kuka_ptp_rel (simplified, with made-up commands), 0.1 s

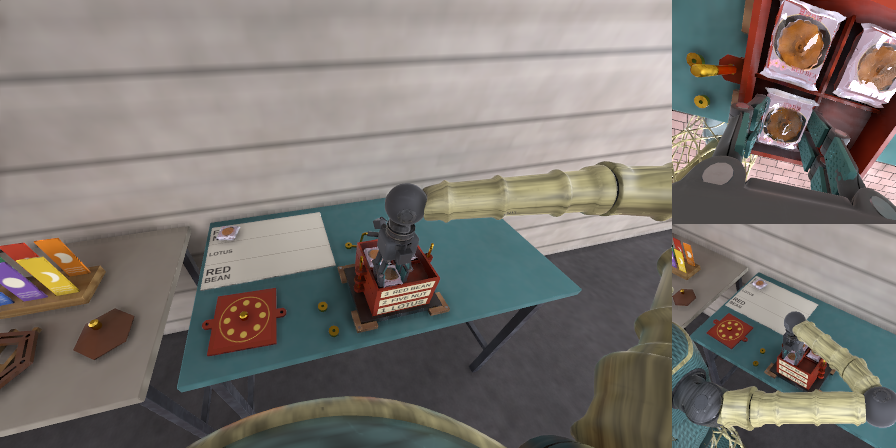R joints 113 61 63 134 93 77 -113, 528 -232 144, 0 0 -100, 5 -100 0, 52. Torso joints 619. Base. Head -10 41. Camera 133 -15 695, 74 -13 -66, -17 -98 0

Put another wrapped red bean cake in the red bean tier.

PTP_REL {A1 -0.08, A2 -0.01, A3 -0.10, A4 0.00, A5 -0.14, A6 -0.10, A7 0.03}
GRIP(66.7)
